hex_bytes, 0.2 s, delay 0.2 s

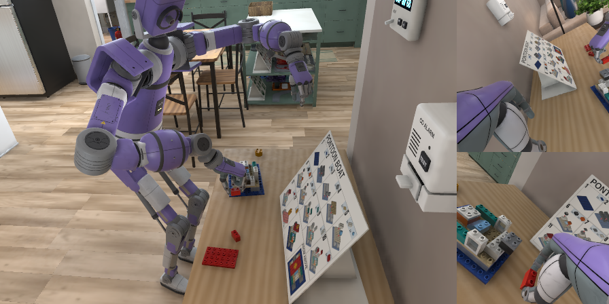R -26 686 873, 0 100 -2, 99 0 12, 15, tips 15 27 124, 15 68 125, 6 45 63, -10 42 56. L 226 497 1150, 1 100 0, -29 0 96, 26, tips 15 -18 124, 15 -75 125, 7 -44 74, -10 -40 66. Base. Camera 761, -4 52 85, 100 7 0

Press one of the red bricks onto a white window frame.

7E87ED7398057DC69FFFF800800800800800800800800800800800800800800800800800800B84800800800800800800800800800800800800800800800
